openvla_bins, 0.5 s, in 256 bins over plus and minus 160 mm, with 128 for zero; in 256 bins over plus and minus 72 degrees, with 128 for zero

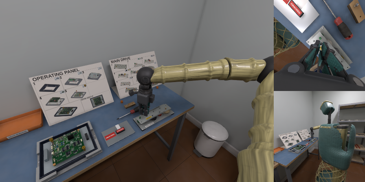R 41 118 703, 0 81 59, 44 -53 73, 8. Base. Head -20 35. Camera 605, 0 -81 -58

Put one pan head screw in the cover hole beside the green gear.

136 149 115 128 133 131 0 128 128 128 128 128
